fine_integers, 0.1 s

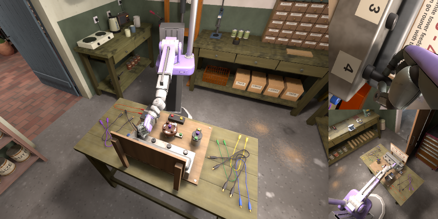R 781 -151 980, 34 -86 -39, 92 39 -6, 0, tips 17 34 105, 19 58 104, 7 32 70, -8 29 64, -17 31 56. Base. Camera 1309 93 1762, -69 -9 -72, -10 99 -2
78106,-15147,98017,11067,17412,-8081,0,1687,3368,10512,1891,5767,10396,675,3247,6990,-759,2914,6385,-1679,3149,5600,0,0,0

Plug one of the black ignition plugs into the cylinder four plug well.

78059,-15277,97389,11020,17405,-8160,0,1995,4866,9506,2350,3950,9082,673,3246,6976,-779,2942,6271,-1632,3147,5657,-21,6,1
